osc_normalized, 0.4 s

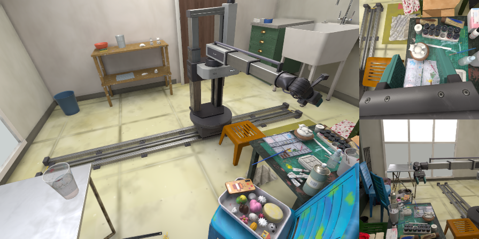R 838 175 326, -14 78 -61, 98 17 0, 56. Base. Camera 1429 -653 797, -81 18 -56, 27 96 -8

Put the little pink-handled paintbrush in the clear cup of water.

[0.000, 0.000, 0.000, 0.000, 0.000, 0.000, -0.19, 0.000, 0.239, 0.000]
